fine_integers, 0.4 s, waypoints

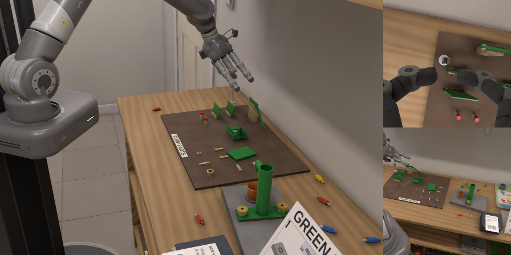R 440 610 147, 34 24 -91, 68 -73 6, 26, tips 0 -26 158, 30 125 157, 0 24 160, -30 124 158. Camera 818 -793 675, -31 83 -46, 94 35 0
44038,61018,14689,-27590,-11033,-6395,2616,0,-2583,15766,3034,12497,15678,0,2363,16033,-3034,12390,15777

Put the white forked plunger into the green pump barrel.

44095,61326,14363,-27507,-10985,-6417,2629,0,-2606,15766,3034,12407,15729,0,2306,15957,-3034,12534,15708
